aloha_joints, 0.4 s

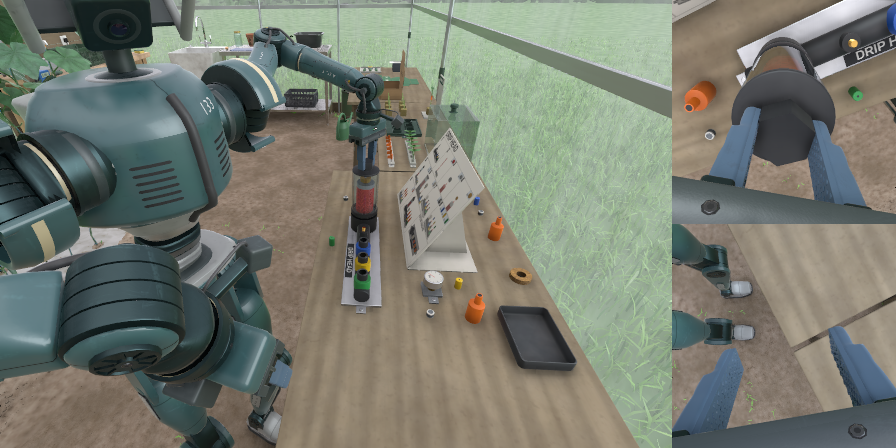R joints 123 59 -121 118 -57 64 -52, 382 -174 303, -6 43 -90, 99 16 0, 66. L joints 66 125 -80 122 -83 74 -14, 196 522 232, 0 -1 -100, -20 -98 1, 36. Torso joints 495. Base. Camera 579 -326 648, -41 72 -56, 87 49 -1
[1.149, 2.174, -1.396, 2.135, -1.452, 1.293, -0.239, 0.33, 2.144, 1.038, -2.115, 2.060, -0.989, 1.113, -0.916, 0.60, 0.495, 0.000, 0.000, 0.000]

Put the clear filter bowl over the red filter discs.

[1.149, 2.186, -1.403, 2.132, -1.460, 1.277, -1.035, 0.25, 2.147, 1.035, -2.114, 2.063, -0.990, 1.111, -0.910, 0.60, 0.495, 0.000, 0.000, 0.000]
